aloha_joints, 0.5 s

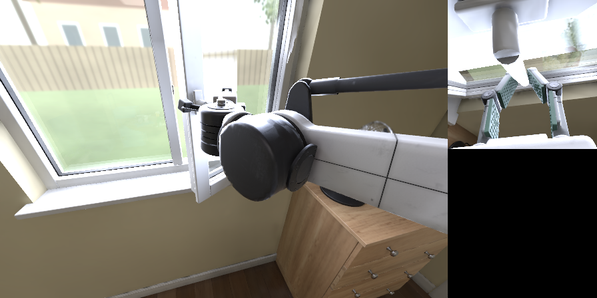R joints -23 -26 100 -89 40 -1, 556 46 1468, 95 -30 -1, 1 0 100, 17. Torso joints 364. Base. Head -14 28. Camera 69 178 1569, 86 -21 -47, -24 -97 0
[-0.397, -0.450, 1.741, -1.549, 0.704, -0.016, 0.14, 0.364, 0.000, 0.000, 0.000, -0.243, 0.490]

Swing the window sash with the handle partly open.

[-0.374, -0.488, 1.725, -1.563, 0.665, -0.006, 0.00, 0.365, 0.000, 0.000, 0.000, -0.242, 0.489]
